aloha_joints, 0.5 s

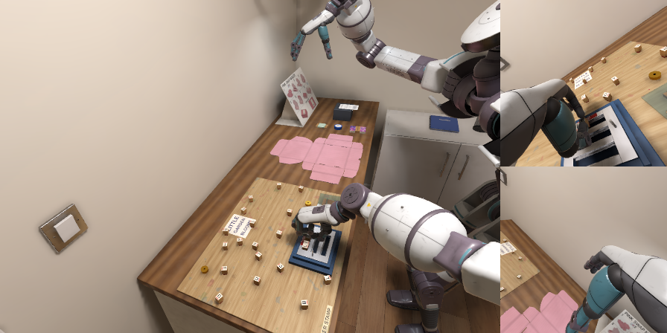R joints 115 60 -47 115 -101 107 -134, 620 -311 1375, 0 0 -100, 100 0 0, 119, tips 21 -14 152, 30 130 154, 6 130 155. L joints 107 73 -105 130 31 -53 69, 618 274 917, 12 1 -99, -98 17 -12, 3, tips 24 -40 134, 27 -73 136, 9 -55 78. Torso joints 474. Base. Camera 642 915 1644, 19 -81 -56, -98 -18 -8
[1.867, 1.269, -1.839, 2.262, 0.548, -0.924, 1.203, 0.03, 0.024, -0.040, 0.134, 0.027, -0.073, 0.136, 0.009, -0.055, 0.078, 2.003, 1.054, -0.818, 2.003, -1.768, 1.859, -2.336, 1.00, 0.021, -0.014, 0.152, 0.030, 0.130, 0.154, 0.006, 0.130, 0.155, 0.474, 0.000, 0.000, 0.000]

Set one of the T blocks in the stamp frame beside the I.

[1.897, 1.238, -1.841, 2.233, 0.679, -0.970, 1.125, 0.00, 0.025, -0.048, 0.130, 0.029, -0.065, 0.133, 0.009, -0.056, 0.078, 2.003, 1.054, -0.819, 2.003, -1.768, 1.859, -2.336, 1.00, 0.021, -0.014, 0.152, 0.030, 0.130, 0.154, 0.006, 0.130, 0.155, 0.474, 0.000, 0.000, 0.000]
